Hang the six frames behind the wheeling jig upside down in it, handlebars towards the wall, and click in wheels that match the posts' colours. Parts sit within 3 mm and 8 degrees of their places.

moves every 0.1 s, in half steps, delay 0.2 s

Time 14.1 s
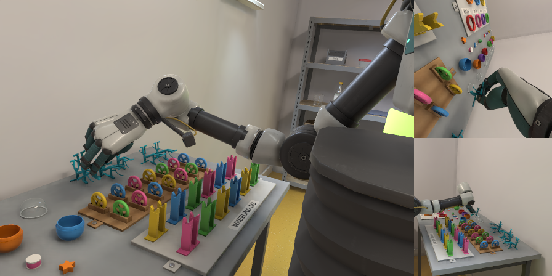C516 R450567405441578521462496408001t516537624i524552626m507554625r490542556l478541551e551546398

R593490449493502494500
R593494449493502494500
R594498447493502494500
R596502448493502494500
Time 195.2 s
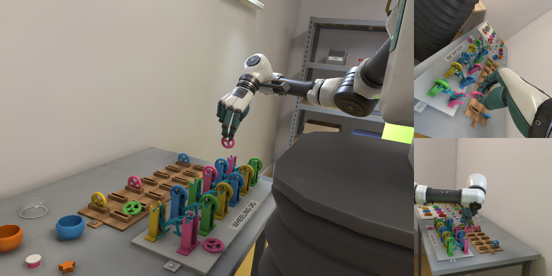C516 R524559470482598502456494410002t515539624i524555625m507556625r490543556l478542551e594517439

R504498499500498498500
R500496498
hold
hold
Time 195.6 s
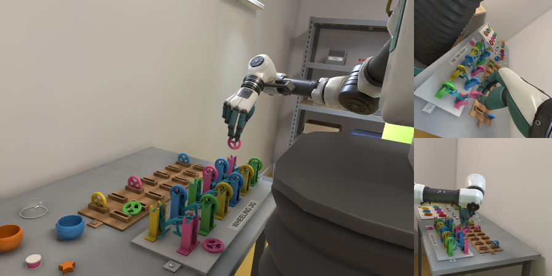C516 R527559470485599501456494410002t515539624i524555625m507556625r490543556l478542551e596515440

R500518498500502500500t502519492i498490496m499491495
R500536500498502500500t502520492m499490495
R500542498t502521492i497489496
R498532498
R498530498
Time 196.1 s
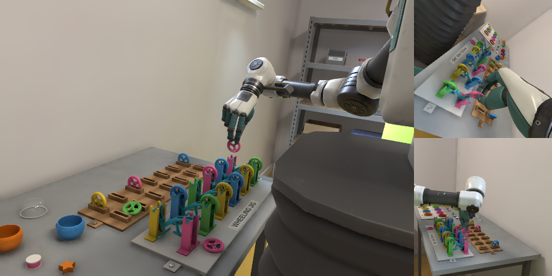C516 R527563470485599500456494411002t515539624i524555625m507556625r490543556l478542551e595517439

R500532498
R500530498
R500522498
R499520496
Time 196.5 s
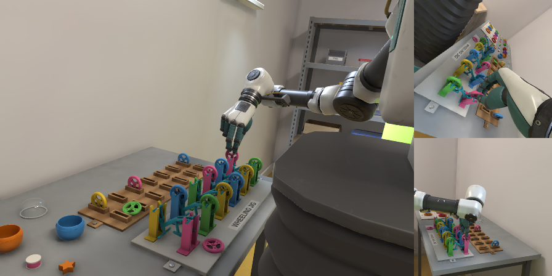C516 R527570470485599500456493411002t515539624i523555626m507556625r490543556l478542551e593520438

R501524496
R500524498
hold
R500514498
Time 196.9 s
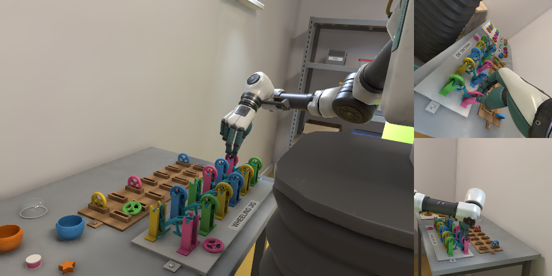C516 R527572470484599500456493411001t515539624i523555625m506556624r490543556l478542551e592520437

R500502498
R500488498
R498478498
R498476498
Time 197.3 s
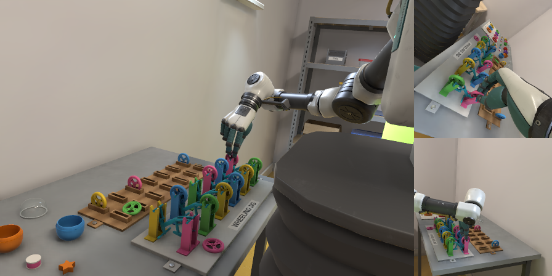C516 R527572470485599500456493411001t514539624i523555625m506556624r490543556l478542551e592520437

hold
R501492496
hold
hold
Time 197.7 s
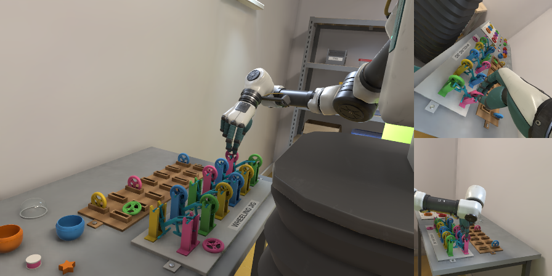C516 R527569470485599500456493411002t515539624i523555626m506556625r490543556l478542551e593519438

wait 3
R500504498
R500510498
R499514496
R499512496t502516494i499491497m499493497
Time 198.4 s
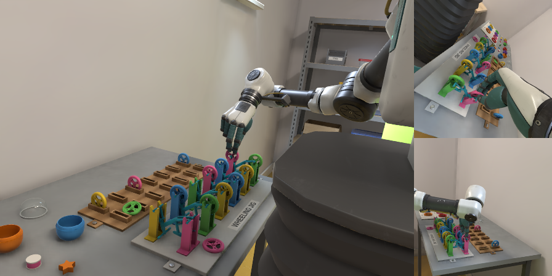C516 R527569470485599500456493411002t515539624i523555626m506556625r490543556l478542551e593519438

R500508498t501506498i500497499m500498499
R500504498t500499500i500501500m500501500
Rt500497500i500503500m500503500
Rt500495500i499505500m500505500
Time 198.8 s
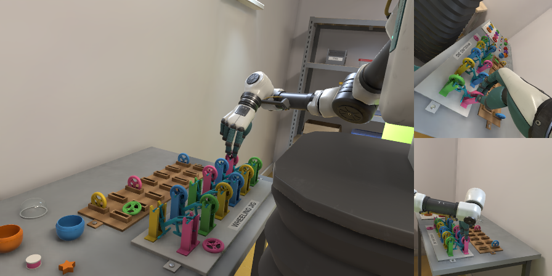C516 R527572470485599500456493411002t515539624i524555626m506556625r490543556l478542551e593520437

Rt500493500i500508500m500507500r500498504l500499504
Ri500509500m500504500l500499503
Rt500497500i501509500r500498507l501498506
Rr500500504l500499503
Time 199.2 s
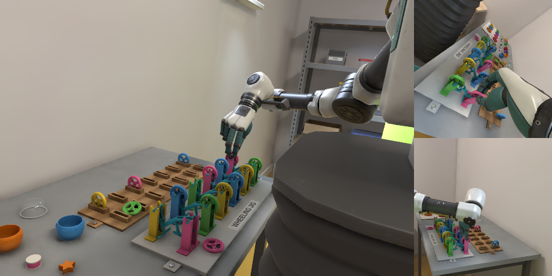C516 R527572470485599500456493411011t515533624i523558625m506561625r490543556l478541552e593520437

Ri501505501r500500504l500500503
Ri500498501r500500502l500500502
Rr500500502
Ri500496500m500500501r500500502
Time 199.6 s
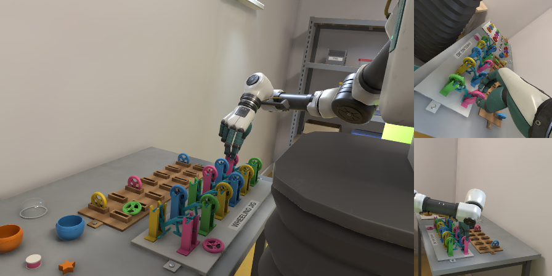C516 R527573470485599500456493411019t515530624i524567625m506563625r490541563l478540557e592521437

R500496498l501500501
R500488498i500497499r500499501
R500472498r500499501
R500460498
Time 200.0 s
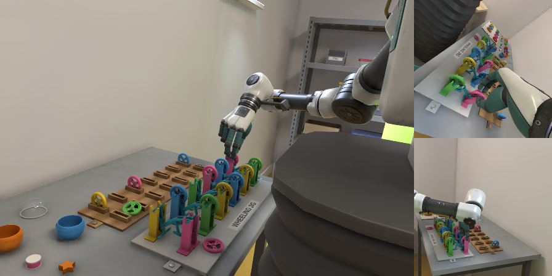C516 R527572470485599500456493411018t515530624i524564626m506563625r490541565l478539559e592521437

R500458498500500502500i500500501
R501468496i500501500
R501482496
hold
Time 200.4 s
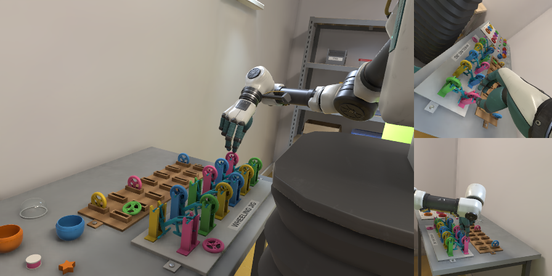C516 R527567470485599500455493411017t515530624i524562625m506563626r490540566l479540559e594518438

hold
hold
Rt500496501i500506502m500496497
Rt500483502i498520503m499485485
Rt500468501i495532501m499479467
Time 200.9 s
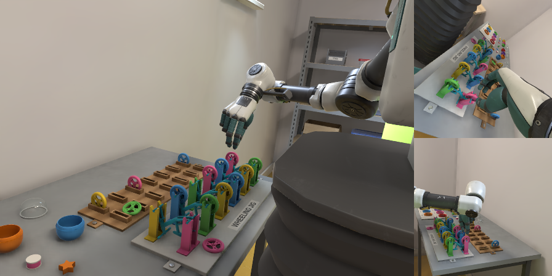C516 R527565470484599500455493411018t515530624i524563625m506563626r490540566l479540559e595518439

Rt501466499i496533498m499485457
Rt501473497i495524496m501496466
Ri495512497m501501482
Rm501501494
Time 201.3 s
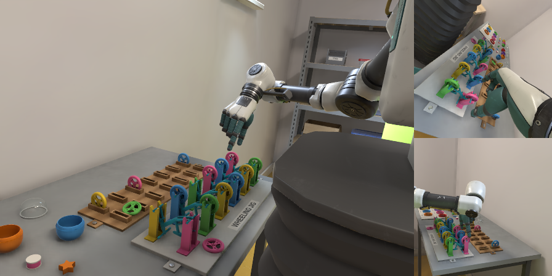C516 R527565470484599500455493411057t515498626i520599626m505542586r490540566l479540559e595518439

hold
hold
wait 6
R494496464505500505500t500515501i500484501
R489496430508500510500t500516500i500482498
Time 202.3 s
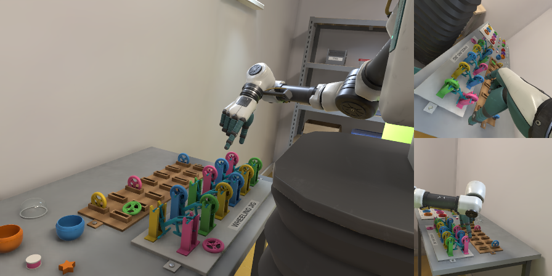C516 R527565470484599500455493411071t516488623i515606624m506543575r490540566l479540559e595518439

R486496398511500515500t500514498i500485495
R484496388511500517500t499509493i500488484
R481498381510500519500t500510486i500496492
R479498381510500519500t500508486i500496492
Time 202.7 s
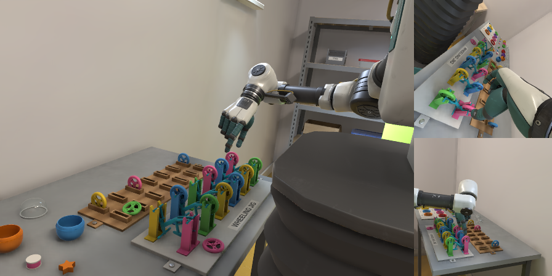C516 R525565460479598505456495410046t516504623i515587622m506543575r490540566l479540559e605516437

R479498381510502519500t500505497i500497498m500500499
R479498381510502519500t499504503i501491495m500500497r500500498l500500499
R479498381510500519500t500500498i500499498m500500499r499500500l500500501
R479498381510500519500t500503496i500499500r500500499l500499500
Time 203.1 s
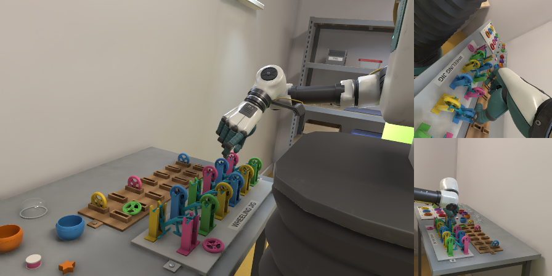C516 R521565437468594512456497410033t516514610i515580611m506543575r490540566l479540559e617510435

R477500380510500519500t500499495i499504500m500500502r500500501l500500501
R479500383511500517500i500502500
R477500380511500517500
R479500383510500519500
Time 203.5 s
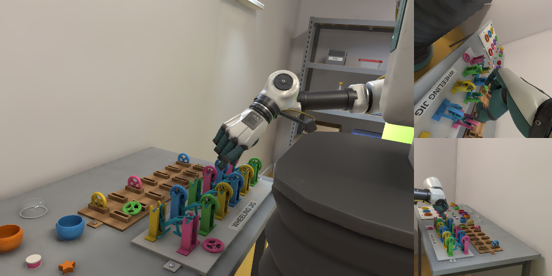C516 R517565415458588519456498410029t515516609i516577609m506543574r490540566l479539559e621514430

R480504387510502519500
R480512395511502517500
R485538419508500510500
R490566451503500505500
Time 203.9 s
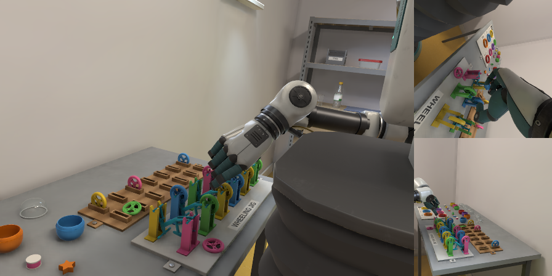C516 R512565393447581526455500411031t515515608i516579609m506543575r490540566l479539560e622534410

R497578479500500502500
R497568493
R498542500
R496520499
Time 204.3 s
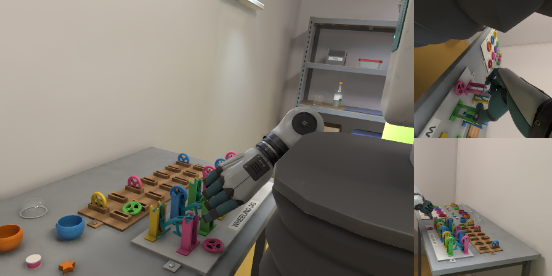C516 R510576381443577530454501411031t515515608i516579609m506543575r490540566l479539560e622545383

hold
R498502500
hold
R498498500
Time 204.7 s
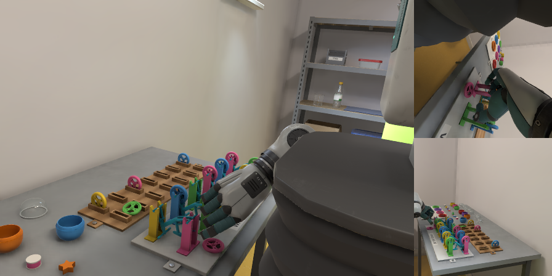C516 R510582381443577529455500411031t515515608i516579609m506543575r490540566l479539560e622545379

hold
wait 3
R496500499
hold
hold
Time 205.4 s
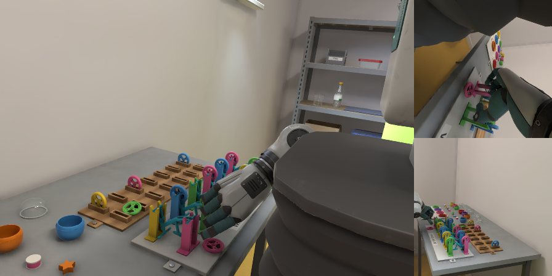C516 R510582381443577529455500411031t515515608i516579609m506543575r490540566l479539560e622545379

hold
R498520498
R498542498500498498500
R499552496
R498542498
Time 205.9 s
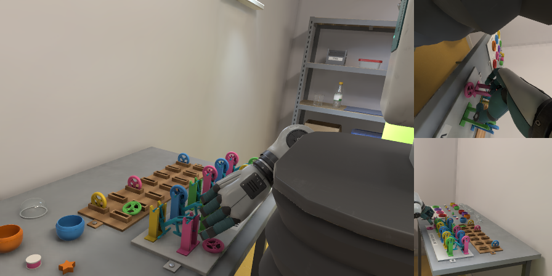C516 R510582381443577529455500411031t515515608i516579609m506543575r490540566l479539560e622546378

R498526498
hold
hold
Rt502504499i501495499
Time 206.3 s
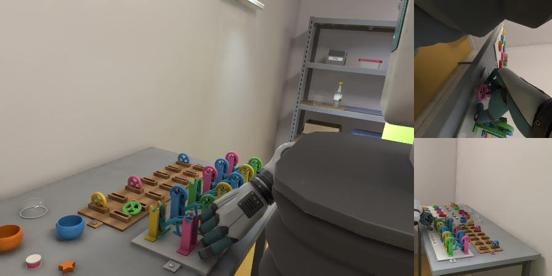C516 R510591381443577529455500410031t515515608i516579609m506543575r490540566l479539560e621547373

hold
Rt502504499
Rt502504499i501495500
Rt502505499i501495500
Rt501504500
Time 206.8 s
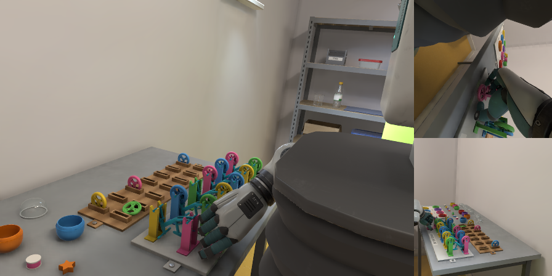C516 R510592381443577529455500411026t515518607i516576608m506543575r490540566l479539560e620547373

Rt500501500i500498500
Rt500499500m500500499r500500499
Rt500502500i501495499m500500497r500500497l500500498
Rt501503499l501500497
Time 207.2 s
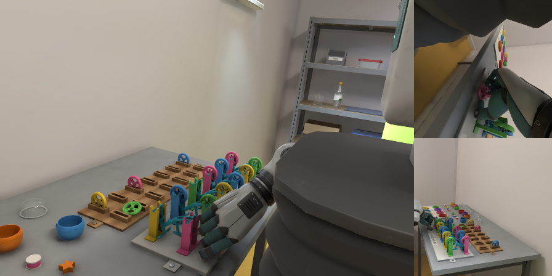C516 R510592381443577528455500411022t516521606i516573607m506543575r490540566l479539560e620547373

R500502500502500500500t501504499i501494498m500500497r500500497
Rt501505499i501494499m500500497r500500497l501501497
Rm500500497r500500497
Rm500500497r500500497l500500498
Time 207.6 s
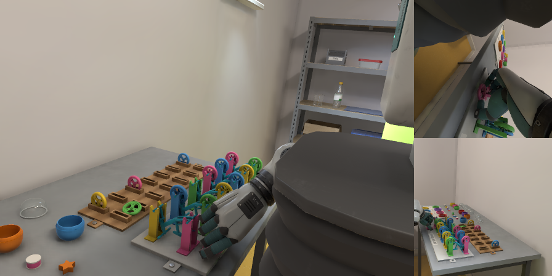C516 R510592381443577529455500411021t516521606i517572607m506543572r490540563l479539557e621547373

Rm500500497r500500497l500500498
hold
R498498500m500500497r500501497l500501498
R498490500
R498484500m500500497l500501498
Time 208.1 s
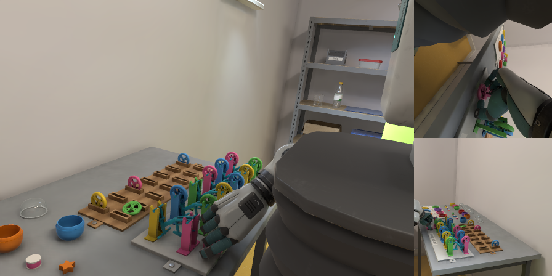C516 R510592381443577529455500411021t516521606i517572607m506543567r490540559l479540554e621547373

R498478500t500503499i500497499m500501498r500501499
R498482500t500502499i500498500m500501500r499502500
R498488500m500501502r499501502l501499501
Rm500500503l501499502
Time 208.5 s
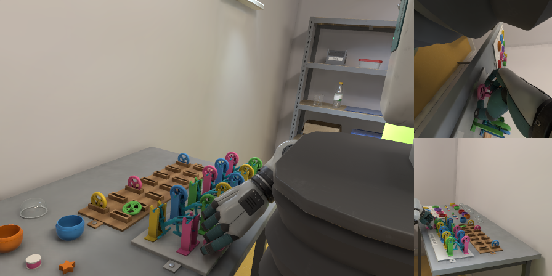C516 R510590381443577529455501411021t517521607i517571607m506544564r490541557l478541552e621546374

Rr500500502
hold
R498492498
R498464500
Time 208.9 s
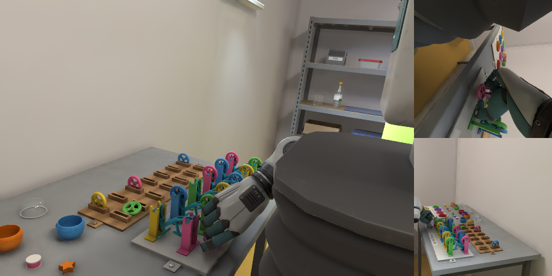C516 R510588381443577529455501411021t517522606i517572608m506544566r490542559l479540553e621546375

R498430500
R496406501498500498500
R494400507497502497500
R492416527488508491500
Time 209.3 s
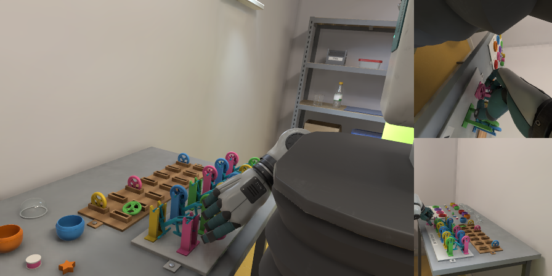C516 R510582381443577529455501411021t517522606i517572608m506544567r490542559l479540553e622546378

R488442546479516483500
R485470560474520480500m500500501r500499501l500500501
R482486562472520479500
R485496560472522479500
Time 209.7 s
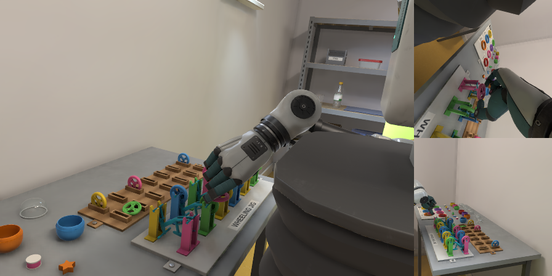C516 R510567384447580527453498412021t517522606i517572608m506544567r490542559l479540553e619542398

R485496560473522482500
R487498561473524482500
R487496561473524484500
R487496561475526484500
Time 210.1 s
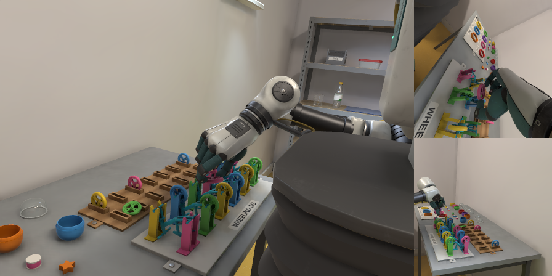C516 R507565398463592515438488422021t517522606i517572608m506544567r490541560l478540554e613538412

R485496560475526484500
R485498558475526484500
R487498559475526484500
R489498559477526485500
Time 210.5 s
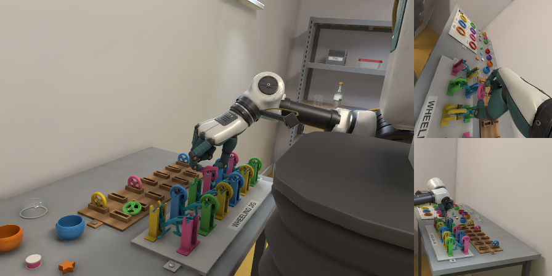C516 R506565409476597503424483437021t517522606i517572608m506544567r490541560l478540554e609534420

R489498557476528487500
R487498557476528487500
R487498559476530487500
R487498559476530488500
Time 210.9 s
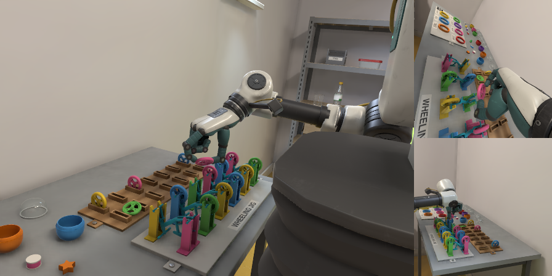C516 R504565421485598490413482454021t517522606i517572608m506544567r490541560l478540554e605532424

R489498557478530489500
R492498556478530489500
R492498556477530491500
R492500556477530493500
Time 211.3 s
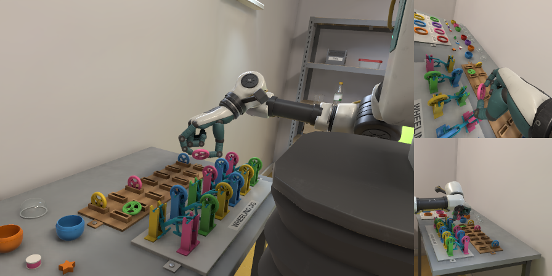C516 R502565432490596476404483476021t517522606i517572608m506544567r490541560l478540554e602530427

R490500555477530493500
R492498554477530493500
R493498552477530495500
R492498554477532495500
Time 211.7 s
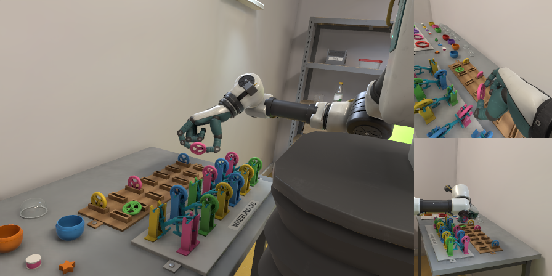C516 R500566443489592463401487498021t517522606i517572608m506544567r490541560l478540554e598529429

R493500552476532497500
R493500552476530497500
R495502552476530497500
R495512552476530497500
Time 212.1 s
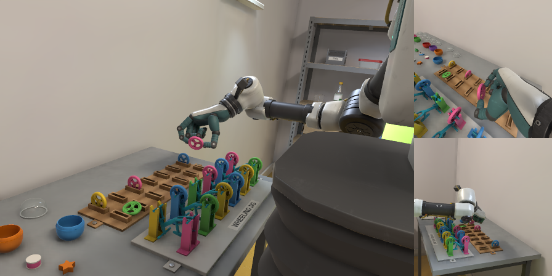C516 R498565453483585451402492520021t517522606i517572608m506544567r490541560l478540554e595529430

R495528550476530497500
R495546532484520498500
R497556516492512500500
R500542502i501496498
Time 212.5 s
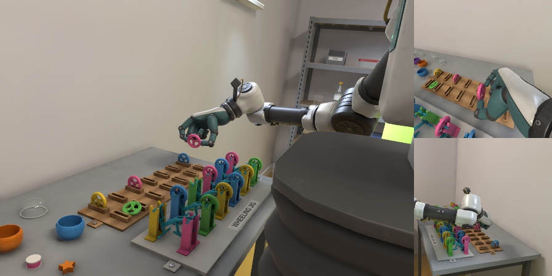C516 R497568463474576441408499540021t517522606i517572608m506544567r490541560l478540554e590529431

R500520498t500501500
hold
R500500498i500497499
hold
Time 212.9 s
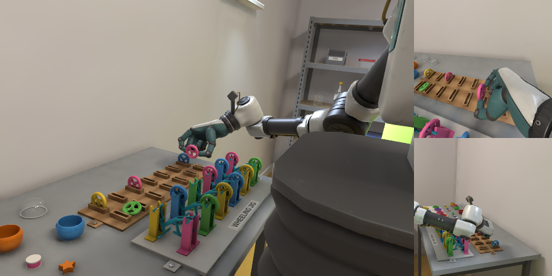C516 R497577465470574440411501545021t517521607i517572607m506544567r490541560l478540554e586531429

hold
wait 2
R503496497
R505494495
hold
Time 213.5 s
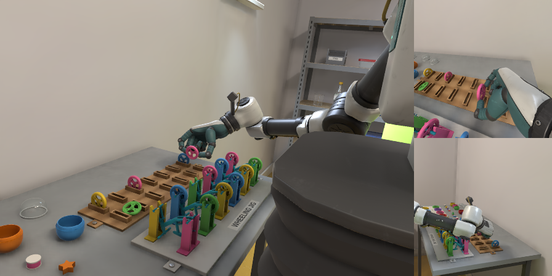C516 R496577466470574440411501545022t517521607i517571607m506544567r490541560l478540554e586531429

hold
hold
R498518500500496500500
R496538499500494500500
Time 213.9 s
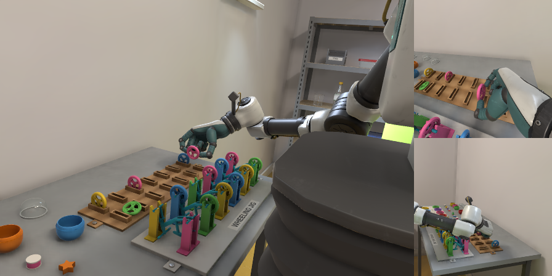C516 R497577465470574440411501545022t517521607i517571607m506544567r490541560l478540554e587531429

R497550497500494500500
R498544498t499503499
R501536496t499502499i500498500
R500526498500498500500t500502499
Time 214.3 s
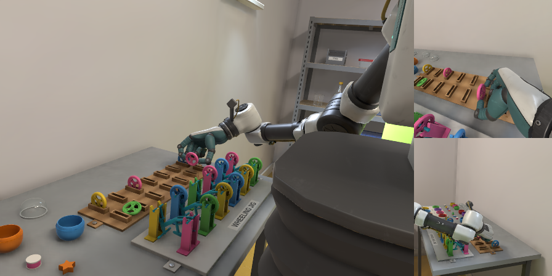C516 R497583465472574439409500542022t517521607i517571607m506544567r490541560l478540554e582532428

R502514500
R503508503t501502499i501497499
R504506501500500498500t501503499i501497499r500501499
R502506500i500497500m500500499l500501500
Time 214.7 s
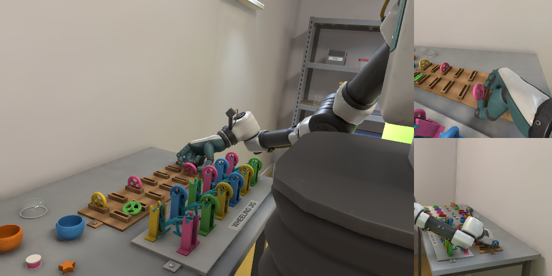C516 R497589466472574439409500541019t516523606i517570607m506544567r490541560l479540554e577533427

Rt500503500i500497500m500500498r500501498l500501499
R502504500t500504500i500496500m500500497r500501498
Rt500505500i500496499m500500497r500501498l499501499
Ri501496499m500501498r499501498
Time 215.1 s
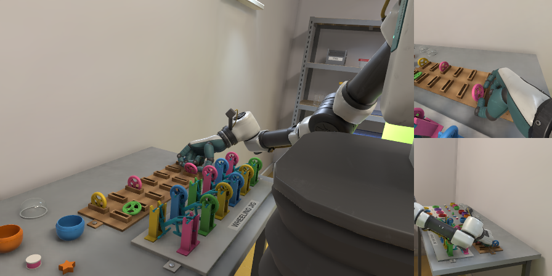C516 R497589466473575440409500541014t517526605i517566607m506544567r490542559l479541552e577533427

Rt501504499i501496499m500501498
R498498498500500500500t501503499
Rt501503500i500497500r500501499l499500500
Rt500503500i500497500
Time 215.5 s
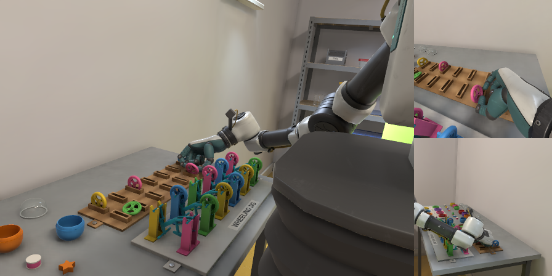C516 R497589466473575440409500541007t517531605i518561606m506545563r490543557l479542551e577533427

Rt500503500i500497500r501500499
Rt500503499i500497500
R500496498t500503499i500497500
Rt500503500i500497500
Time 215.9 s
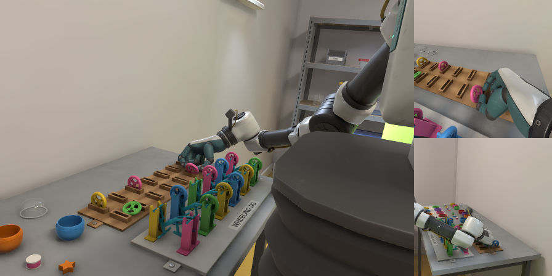C516 R497589466473576441409500541002t518535605i519558606m506545563r490543556l478542550e578533427

Rt500503500i500497500r499500500l501500501
Rt500503500
Ri500497500
Rt500503500
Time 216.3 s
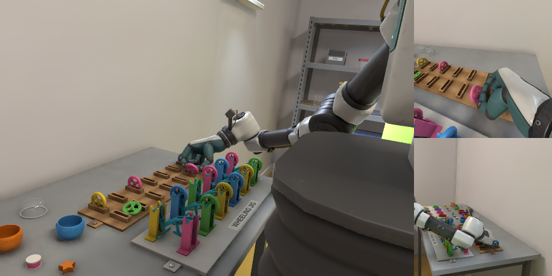C516 R497589466473576440409500541000t518538604i519554606m506545563r491543556l478542550e578533427

Rt500503499i500497499
Rt500503499
Rt500501500i500499500m500500499r500501499l500501500
Rt500499501i500500501m500499502r500500501l500500501
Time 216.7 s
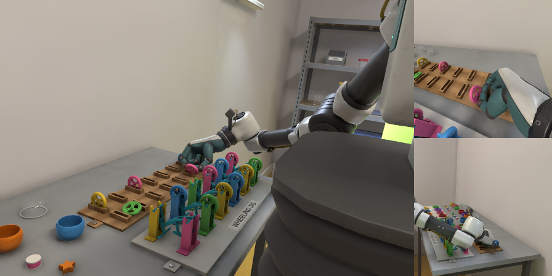C516 R497589466473575440409500541000t518540604i519552606m506545563r490543556l479541551e578533427

R502494498t500500501m500499503r500499503l500499503
R502472498i500499500m500499504
R500448498t500503499i500497499m500500503r500499503l500499503
R498432498504494501500t501504498i501495498m500501500r500500499l501500500
